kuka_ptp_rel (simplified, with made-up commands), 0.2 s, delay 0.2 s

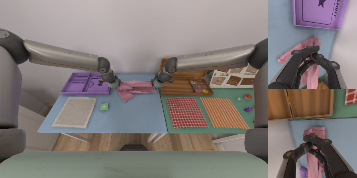R joints 106 34 -125 108 -52 -23 -20, 614 -177 894, 49 0 -87, -87 1 -49, 0, tips 0 -10 143, 23 -12 140, 0 7 149, -23 -6 143. L joints 107 28 -126 108 -52 -22 -14, 612 143 897, 49 0 -87, 87 0 49, 0, tips 0 7 144, 23 9 141, 0 -9 148, -23 5 144. Torso joints 724. Base. Head 0 52. Camera 131 0 1444, 62 0 -79, 0 -100 0

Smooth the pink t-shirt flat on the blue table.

R: PTP_REL {A1 -1.36, A2 0.27, A3 -0.92, A4 1.64, A5 1.42, A6 -3.92, A7 0.23}
L: PTP_REL {A1 -1.62, A2 0.40, A3 -0.52, A4 2.15, A5 0.63, A6 -4.96, A7 0.87}
SET_torso({t1 0.9})
